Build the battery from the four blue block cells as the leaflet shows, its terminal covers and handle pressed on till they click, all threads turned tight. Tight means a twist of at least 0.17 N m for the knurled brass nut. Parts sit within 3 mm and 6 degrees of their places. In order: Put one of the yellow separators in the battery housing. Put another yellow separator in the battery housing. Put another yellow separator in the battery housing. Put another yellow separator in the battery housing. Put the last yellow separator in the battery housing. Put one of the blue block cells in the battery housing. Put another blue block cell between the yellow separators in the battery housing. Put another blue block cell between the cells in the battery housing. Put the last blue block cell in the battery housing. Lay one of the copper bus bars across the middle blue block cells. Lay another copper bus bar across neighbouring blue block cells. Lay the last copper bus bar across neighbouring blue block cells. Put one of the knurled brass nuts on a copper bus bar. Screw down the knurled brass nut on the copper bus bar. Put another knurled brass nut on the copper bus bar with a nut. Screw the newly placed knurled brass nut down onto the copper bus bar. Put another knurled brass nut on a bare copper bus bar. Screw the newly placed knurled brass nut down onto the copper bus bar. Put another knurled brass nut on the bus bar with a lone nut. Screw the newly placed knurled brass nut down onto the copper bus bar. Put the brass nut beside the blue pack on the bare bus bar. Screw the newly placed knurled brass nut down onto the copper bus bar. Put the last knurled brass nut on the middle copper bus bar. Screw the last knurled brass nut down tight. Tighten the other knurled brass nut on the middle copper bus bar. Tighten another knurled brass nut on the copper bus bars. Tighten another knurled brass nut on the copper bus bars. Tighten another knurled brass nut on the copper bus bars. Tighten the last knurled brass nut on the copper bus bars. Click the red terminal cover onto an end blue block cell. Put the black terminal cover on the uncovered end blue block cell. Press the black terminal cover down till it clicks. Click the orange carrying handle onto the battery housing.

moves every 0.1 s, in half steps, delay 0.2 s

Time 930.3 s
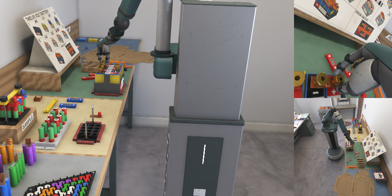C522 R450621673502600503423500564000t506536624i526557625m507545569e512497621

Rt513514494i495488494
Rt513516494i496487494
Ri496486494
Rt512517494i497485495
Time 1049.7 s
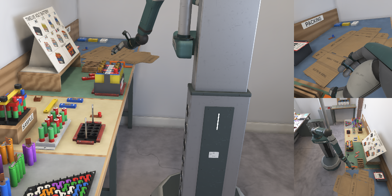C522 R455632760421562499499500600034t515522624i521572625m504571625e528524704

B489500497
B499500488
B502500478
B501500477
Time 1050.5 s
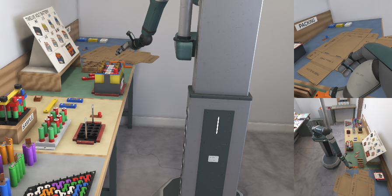C522 R462632758421562504505500600034t515522624i521572625m504571625e532524698

hold
R501514496
R501530493500500503500
R501540493
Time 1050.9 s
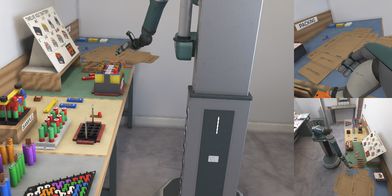C522 R462632758421562504505500600034t515522624i521572625m504571625e532524698

R503540494
R503526494
R503510497
hold
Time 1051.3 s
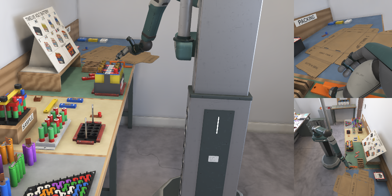C522 R462640757421561504505500600034t515522624i521572625m504571625e530530699

hold
R500510500
R501520501
R503526503
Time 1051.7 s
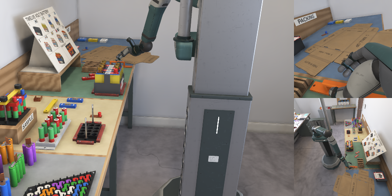C522 R462640757421561504505500600034t515522624i521572625m504571625e530531699

R503522503
R503514500
R501504499
hold
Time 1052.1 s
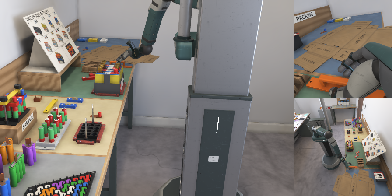C522 R462645757421561504505500600034t515522624i521572625m504571625e530535700

hold
R500500500t500505500i500495500m500495500
hold
Ri500495500m500495500
Rt500504500i500495500m500495500
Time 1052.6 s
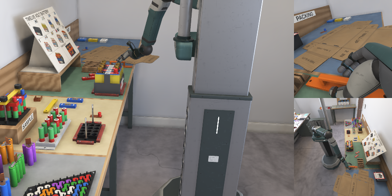C522 R462645757421561504505500600030t515524624i521569625m504569625e529536700

Rt500504500i500495500m500495500
Rt500504500i500495500m500495500
Rt500504500i500495500m500495500
Rt500504500i500495500m500495500
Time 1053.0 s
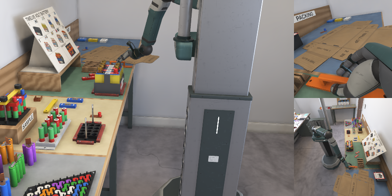C522 R462645757421561504505500600018t515529624i521563625m504563625e529536700

Rt500504500i500495500m500495500
Rt500499500i500498500m500495500
Rt500504499i500497499m500499499
Rt501512496i500493497m500498498
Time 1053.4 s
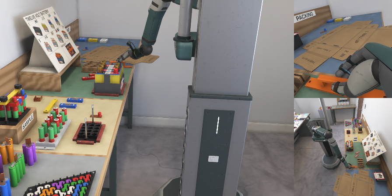C522 R462645757421561504505500600011t515532625i521558626m504557626e529536700

Rt502520493i499489495m500496497
Rt502520493i499489495m500495497
Ri499488495m500494497
hold
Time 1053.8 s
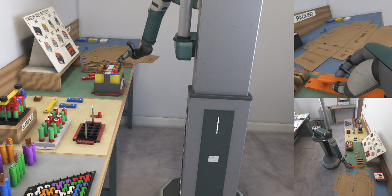C522 R462645757421561504505500600008t515534624i521557625m504557625e529536700

hold
R499498501498496490500
R496496502499492480500
R496494502500486470500
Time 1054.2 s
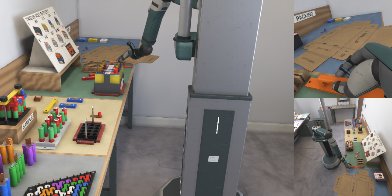C522 R462646757421561504505500600008t515534624i521557625m504557625e529536700

R496494502500482465500
R496496502501476460500
R494494503506472459500
R494496503508466456500
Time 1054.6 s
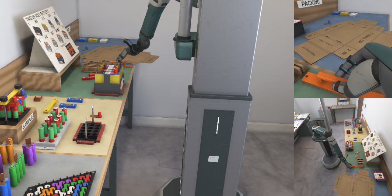C522 R462645757436577496494500600008t515534624i521557625m504557625e530531699

R492494503508460456500
R493496502513456457500
R494496500516452460500
R494498500517452464500
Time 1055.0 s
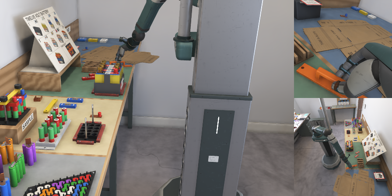C522 R461645757465593489468500595009t516534624i521557625m504557625e530528698

R493498499519452468500
R494500497519456474500
R497500497516464480500
R499500499510480490500t500519493i500488496
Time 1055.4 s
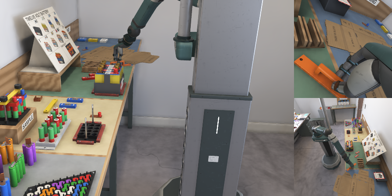C522 R461645757493600495438500578009t516534624i521557625m504557625e529528697

R500500500504492496500
hold
hold
Rt499514495i499491497m500496498
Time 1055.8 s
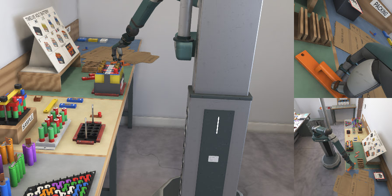C522 R461645757500600500428500569008t517534624i522557625m504557625e528529697

Rt500505499i500497499m500499500
Rt500499500i500501500m500501500
Rt500497500i500503500m500503500
Rt500497500i500504500m500504500
Rm500503500
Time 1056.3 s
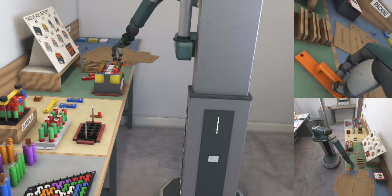C522 R461645757500600500428500570011t517532624i522558625m504557625e528529697

Rt500499500i500503500m500504500
Rt499500500
hold
hold
Rt499505500i499495500m500495500
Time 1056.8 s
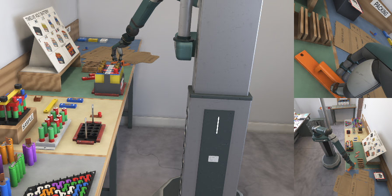C522 R461645757500600500428500570019t516530624i522563625m504563625e528529697

hold
Rt500505500i500495500m500495500
Rt500499500i500499500m500495500
Rm500498500
Rt501509498i500494498m501499499
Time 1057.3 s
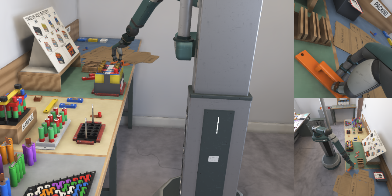C522 R461645757500600500428500570012t515532625i521560626m504558626e528529697

Rt501518495i499490497m501497498
Rt502522492i499487495m501495497
Rt502520493m500494497
Ri499486495m500493497
hold
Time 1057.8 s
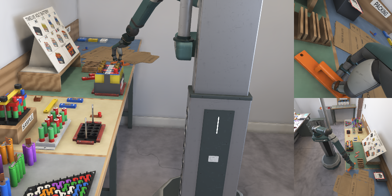C522 R461645757500600500428500570009t515534624i521559626m504558625e528529697

hold
R501480499
R498456496
R491436481500496500500
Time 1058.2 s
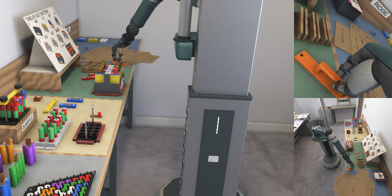C522 R461645757500600500428500570008t515534624i520558626m504558625e528529697

R484426461500494500500
R480420446500492500500
R476416434500488500500
R475414424499486499500
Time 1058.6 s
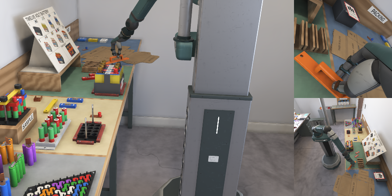C522 R460633753500600500427500568008t515534624i520558626m504558625e529519693

R471416413499486499500
R471430402499484499500
R472448389500482500500
R475470381500480500500
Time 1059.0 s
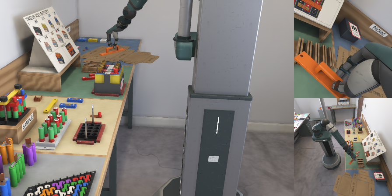C522 R455616738500600500421500561008t515534624i520558626m504558625e531504683

R479486376499480499500
R484496373499478499500
R488500372500478500500
R494500371500478500500
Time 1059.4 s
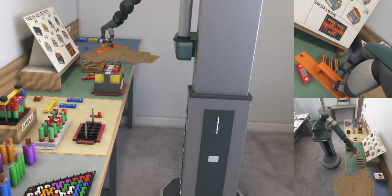C522 R450608714500600501413500549008t515534624i520558626m504558625e532495671

R501500370499478499500
R507500370499478499500
R511500371500478500500
R518500372500478500500
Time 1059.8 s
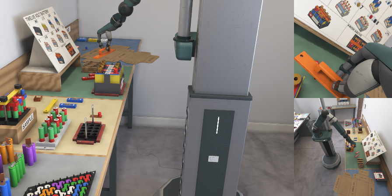C522 R449608688501600501406500534008t515534624i520558626m504558625e532490660

R524500375500478500500
R528500384499478499500
R529500398499480499500
R525500420500484500500
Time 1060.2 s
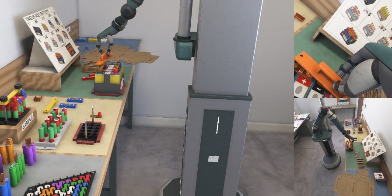C522 R453608662500600501402500518008t515534624i520558626m504558625e534486650

R521502443500490500500
R512500467499494499500
hold
hold
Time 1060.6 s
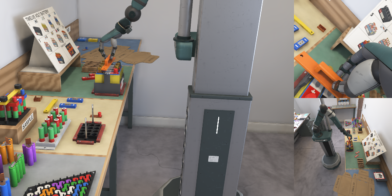C522 R458609646500600501400500507008t515534624i520558626m504558625e537483643

hold
hold
R498500479497498503500
R497500459497494506500
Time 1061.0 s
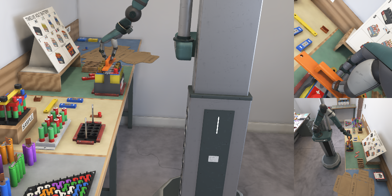C522 R459608644501600501400501506008t515534624i520558626m504558625e537483643

R500498448497492506500
R501498452496494504500
R502500469497496503500
R501500487
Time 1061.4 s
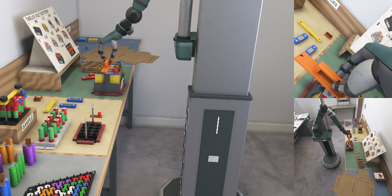C522 R458608636498600499400498502008t515534624i520558626m504558625e537483640

hold
hold
B501500500
B509500501
B524500503
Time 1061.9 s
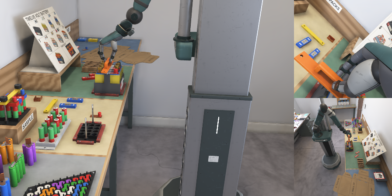C522 R458608633497600498400497501008t515534624i520558626m504558625e537483638

B540500505
B550500507
R500500503 B552500508
Rt501519493 B545500507
